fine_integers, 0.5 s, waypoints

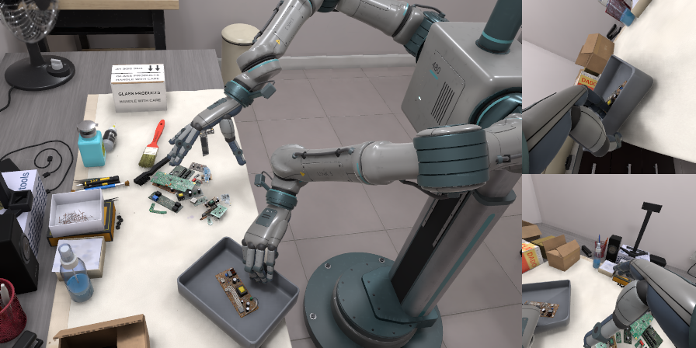R 637 88 184, 1 48 -88, 99 13 8, 93, tips 16 -15 120, 23 120 111, 4 125 116, -15 128 107, -38 120 81. L 542 248 26, -12 39 -91, -76 -62 -16, 36, tips 16 -22 122, 21 -73 123, 4 -73 123, -12 -73 119, -28 -75 108. Camera 681 727 766, -17 -71 -69, -99 15 8
63660,8779,18354,-18099,-21028,-5395,9310,1606,-1501,12033,2318,12000,11093,375,12504,11626,-1495,12798,10672,-3833,12044,8114,54168,24841,2624,-25500,11606,4009,3614,1553,-2209,12201,2072,-7311,12324,392,-7335,12275,-1210,-7293,11895,-2774,-7512,10760

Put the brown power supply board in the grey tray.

63640,8778,18371,-18097,-21031,-5398,9310,1647,-1492,12035,2303,11960,11157,376,12507,11621,-1491,12830,10679,-3854,12056,8104,52644,23574,9461,-25542,11657,4090,3630,1544,-2135,12201,2062,-7302,12324,391,-7343,12247,-1207,-7252,11891,-2726,-7476,10805
